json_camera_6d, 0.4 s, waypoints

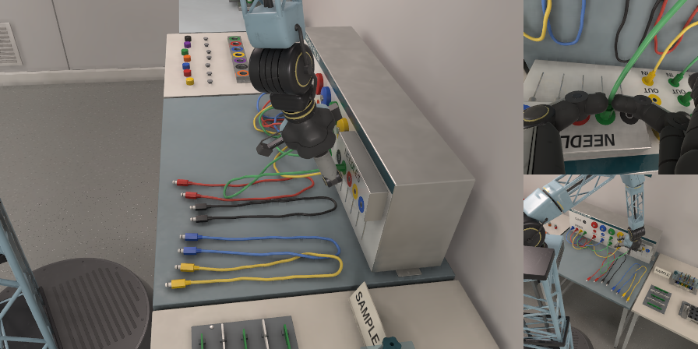R 133 -9 935, 36 58 73, -27 -68 68, 3, tips 0 -16 158, 30 106 170, 0 11 160, -30 106 171. Camera 1566, 3 -79 -62
{"arm": {"position": [0.133, -0.009, 0.935], "rotation": [-0.892, 0.443, 0.091, -0.268, -0.680, 0.682], "gripper": 0.003, "thumb": [0.000, -0.016, 0.158], "index": [0.030, 0.106, 0.170], "middle": [0.000, 0.011, 0.160], "ring": [-0.030, 0.106, 0.171]}}

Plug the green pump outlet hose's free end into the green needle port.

{"arm": {"position": [0.133, -0.009, 0.935], "rotation": [-0.892, 0.443, 0.092, -0.269, -0.682, 0.680], "gripper": 0.010, "thumb": [0.000, -0.021, 0.158], "index": [0.030, 0.118, 0.163], "middle": [0.000, 0.017, 0.160], "ring": [-0.030, 0.118, 0.163]}}
